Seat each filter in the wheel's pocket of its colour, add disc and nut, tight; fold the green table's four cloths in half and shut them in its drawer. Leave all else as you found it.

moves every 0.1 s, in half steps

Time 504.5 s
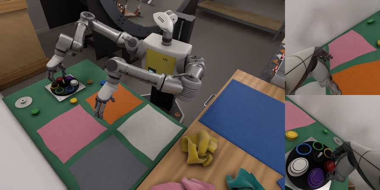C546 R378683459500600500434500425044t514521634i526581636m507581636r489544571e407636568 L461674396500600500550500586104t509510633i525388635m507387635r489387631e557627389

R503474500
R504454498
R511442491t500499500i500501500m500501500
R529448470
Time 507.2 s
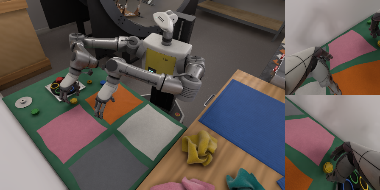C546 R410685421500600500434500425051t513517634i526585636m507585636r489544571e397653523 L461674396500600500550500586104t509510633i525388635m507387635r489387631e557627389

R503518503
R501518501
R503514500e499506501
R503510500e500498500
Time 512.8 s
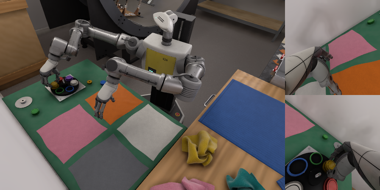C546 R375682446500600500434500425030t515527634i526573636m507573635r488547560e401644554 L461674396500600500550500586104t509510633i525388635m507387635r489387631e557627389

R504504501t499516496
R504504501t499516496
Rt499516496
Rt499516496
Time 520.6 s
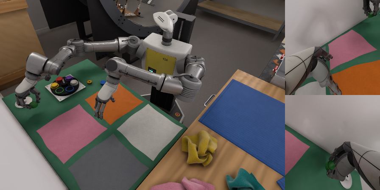C546 R366676402500600500430500428030t515526634i526572635m506573635r489546560e401651505 L461674396500600500550500586104t509510633i525388635m507387635r489387631e557627389

R544474575500498500500t501517496e484488575
R549490582500498500500t501517496e485492582
R550498584t501517496
R550500584501498499500t501517496
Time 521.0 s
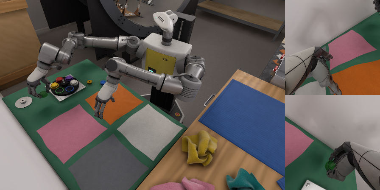C546 R375673418499600499431499427030t515526634i526572635m506573635r489546560e398649523 L461674396500600500550500586104t509510633i525388635m506387635r489387631e557627389

R552498585503496497500t501517496
R549508579t501517496
R541522564t501517496
R528532543t501517496
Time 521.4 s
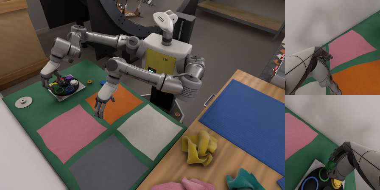C546 R384674432499600499432499426030t515526634i526572635m506573635r489546560e398647540 L461674396500600500550500586104t509510633i525388635m507387635r489387631e557627389

R513532521t501517496
R504522507t501517496
R503510500t501517496
Rt501517496
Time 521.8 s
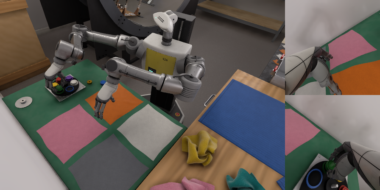C546 R386680436500600500432500426030t515526634i526572635m506573635r489546560e398647543 L461674396500600500550500586104t509510633i525388635m507387635r489387631e557627389

Rt501517496
Rt501517496
R503498500t501517496i498492498m500492498
R503500500t501517496
R504502501t501517496
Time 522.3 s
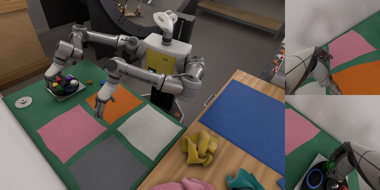C546 R386680436500600500432500426030t515526634i525572635m506573635r489546560e398648543 L461674396500600500550500586104t509510633i525388635m507387635r489387631e557627389

R504504501t501517496
R503504500t501517496
R503506500t501517496
R501506501t501517496
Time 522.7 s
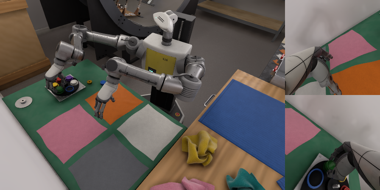C546 R386682436500600500432500426030t515526634i525572635m506573636r489546560e398648543 L461674396500600500550500586104t509510633i525388635m506387635r489387631e557627389

R503504503t501517496
R503502503t500516496m500491497
Rt500516496
Rt500516496
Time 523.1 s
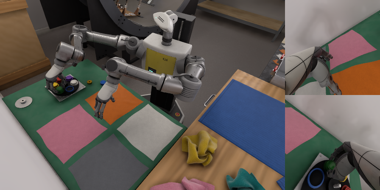C546 R386683436500600500432500426030t515527634i526572635m506574636r489546560e398648543 L461674396500600500550500586104t509510633i525388635m507387635r489387631e557627389

Rt500516496
Rt500516496
Rt500508498i500496499m500495498
Rt500501500i500499500m500499500
Rt500499500i500501500m500501500
hold
Rt500499500i499501500m500501500
Rt500499500i499501500m500501500
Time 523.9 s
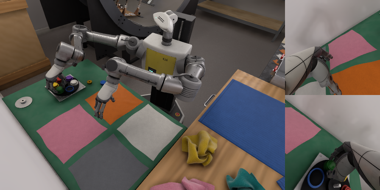C546 R386683436500600500432500426034t514525634i525574635m506575636r489546560e398648543 L461674396500600500550500586104t509510633i525388635m507387635r489387631e557627389

Rt499495500i500505500m500505500r500500501
Rt499495500i500508500m500508500r500498505
R503498500i500506500m500508500r500497507
Rt500499500i500502500m500503499r500497507
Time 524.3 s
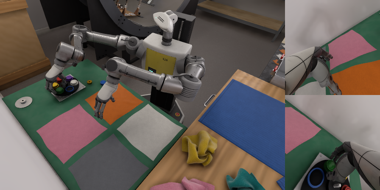C546 R386683436500600500432500426046t514520634i525581636m506583636r489544566e398648543 L461674396500600500550500586104t509510633i525388635m507387635r489387631e557627389

Rt500501500m500499499r500499506
Rt500501500
Rm500498500
Rr500500501
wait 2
R503494500
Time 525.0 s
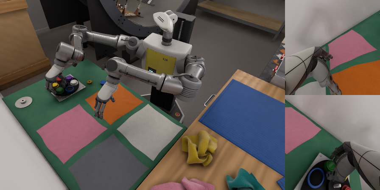C546 R386683436500600500432500426044t514521634i525581636m506581635r489543571e398648543 L461674396500600500550500586104t509510633i525388635m507387635r489387631e557627389

R503490500
R501486501
R501482501
R501478501
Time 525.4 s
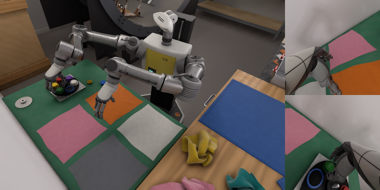C546 R386681436500600500432500426044t514521634i525581636m506581635r489543571e398648543 L461674396500600500550500586104t509510633i525388635m507387635r489387631e557627389

R504472501
R504468501
R510464501499494501500e503482497
R517464502500482500500e503484503
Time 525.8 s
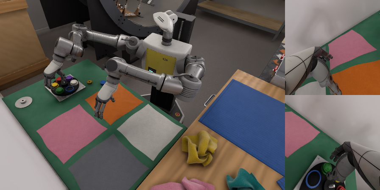C546 R386676436500600500433500426043t514521634i525581636m506581635r489543571e399645543 L461674396500600500550500586104t509510633i525388635m507387635r489387631e557627389

R528466508500472500500e505484513
R540476510500466500500e505488518
R547484511500462500500t500499500i500501500m500501500e505492521
R550492511500460500500
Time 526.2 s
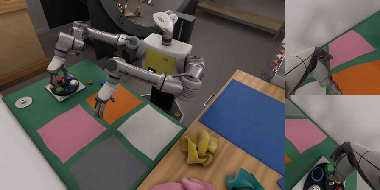C546 R392670437500600500449500414044t514521634i525581636m506581635r489543571e400642546 L461674396500600500550500586104t509510633i525388635m507387635r489387631e557627389

R553496511500460500500
R553498511499460499500
R551498513500460497500t500499500i500501500m500501500
R551498513501462499500
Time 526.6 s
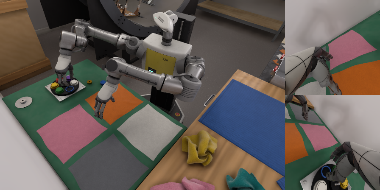C546 R402670440499600500476500403045t514520634i525582636m506581635r489543571e401641551 L461674396500600500550500586104t509510633i525388635m507387635r489387631e557627389

R553498514500462500500t500499500i500501500m500501500
R551498516500460500500t500499500
R550498520500460497500t500499500i500501500m500501500
R549498521500460497500t500499500
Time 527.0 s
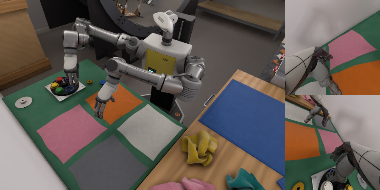C546 R413670443499600500503500400047t513519634i525583636m506583635r489543571e402640554 L461674396500600500550500586104t509510633i525388635m506387635r489387631e557627389

R547498523501460499500t500499500i500501500m500501500
R546498524501460499500t500499500
R546498527501460499500t500498500i500501500m500501500
R546498527500460500500t500499500
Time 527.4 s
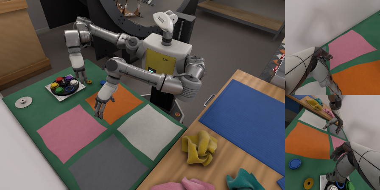C546 R422670447500600500531500405049t513518634i525584636m506584635r489543571e402639556 L461674396500600500550500586104t509510633i525388635m507387635r489387631e557627389

R546498527501460499500
R546498527501460499500
R545498529501462499500
R545498529501462499500
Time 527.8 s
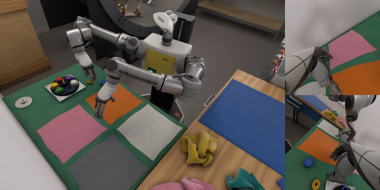C546 R432670454499600500559500420051t513517634i525584636m506584635r489543571e403639557 L461674396500600500550500586104t509510633i525388635m507387635r489387631e557627389

R546500527501460499500e495504490
R546500527501460499500e495502485
R545504526501462499500
R545510526501464499500
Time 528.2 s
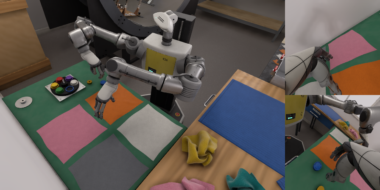C546 R441670459500600499579500439051t513517634i525584636m506584635r489543571e402639555 L461674396500600500550500586104t509510633i525388635m507387635r489387631e557627389

R537520522501472499500
R527528518
R517534511
R509534505
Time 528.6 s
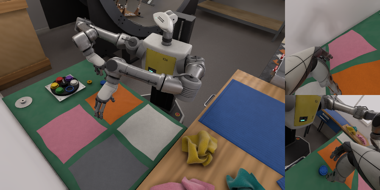C546 R446676463500600500586500449051t513517634i525584636m506584635r489543571e402640555 L461674396500600500550500586104t509510633i525388635m507387635r489387631e557627389

R504530501500500500500
R501526501
R503520500
R501516501
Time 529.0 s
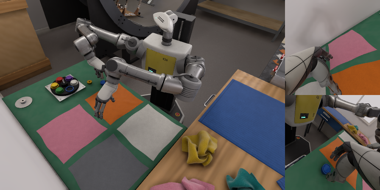C546 R446681463500600500586500449051t513517634i525584636m506584635r489543571e402642556 L461674396500600500550500586104t509510633i525388635m507387635r489387631e557627389

R501512501
R503506500
R503502500
hold
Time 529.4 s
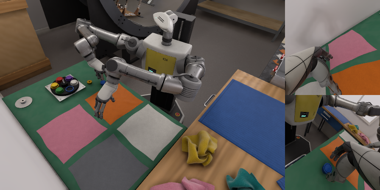C546 R446684463500600500586500449051t513517634i525584636m506584635r489543571e402642556 L461674396500600500550500586104t509510633i525388635m507387635r489387631e557627389

hold
hold
R503502500
R503506500
R503512503
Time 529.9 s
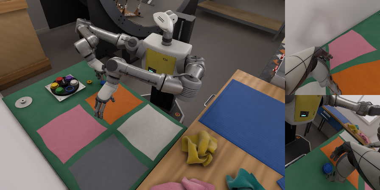C546 R446685463500600500586500449051t513517634i525584636m506584635r489543571e402642556 L461674396500600500550500586104t509510633i525388635m507387635r489387631e557627389

R503516503
R503520503
R501520501
R501514501
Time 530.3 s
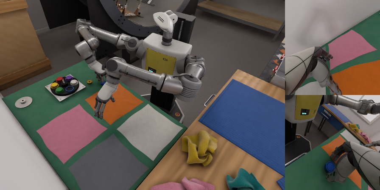C546 R446689463500600500586500449051t513517634i525584636m506584635r489543571e402643557 L461674396500600500550500586104t509510633i525388635m507387635r489387631e557627389

R501508501
hold
hold
hold
Rt501504500i500496500m500497500
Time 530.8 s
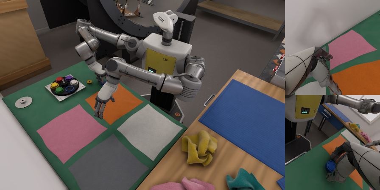C546 R446690463500600500586500449051t513517634i525584636m506584635r489543571e402644557 L461674396500600500550500586104t509510633i525388635m507387635r489387631e557627389

Rt501505500i500495500m500495500
Rt501505500i500495500
Rt501504500i500495500m500495500
Rt501504500i500495500m500495500
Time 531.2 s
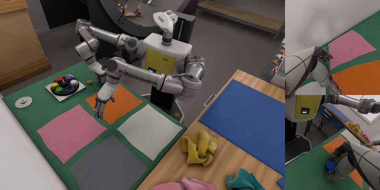C546 R446690463500600500586500449038t514523634i525577636m506578635r489543571e402644557 L461674396500600500550500586104t509510633i525388635m507387635r489387631e557627389

Ri500495500m500495500
Rt501504500i500495500m500495500
Rt501504500i500495500m500495500
Rt500501500i500499500m501500500
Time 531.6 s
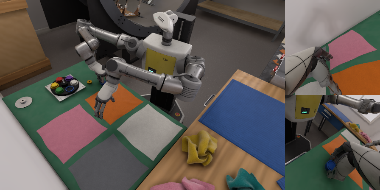C546 R446690463500600500586500449032t514525634i526573636m506574636r489543571e402644557 L461674396500600500550500586104t509510633i525388635m507387635r489387631e557627389

Rt500507499i500497499m500498499r500500499
Rt501514497i499494498m500495498r500500497
Rt501518496i499492498m500492497
Rt501516496m500492497r500500497
Rt501517496i499490498m500491497r500500497
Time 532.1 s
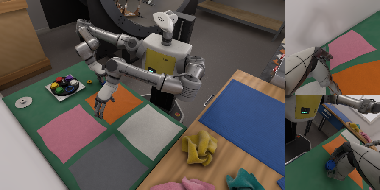C546 R446690463500600500586500449030t515527634i526573635m507574635r489543568e402644557 L461674396500600500550500586104t509510633i525388635m507387635r489387631e557627389

Rt501517496r500500497
Rt501517496r500501497
Rt501517495r500501497
R503494500t501517495r500501497
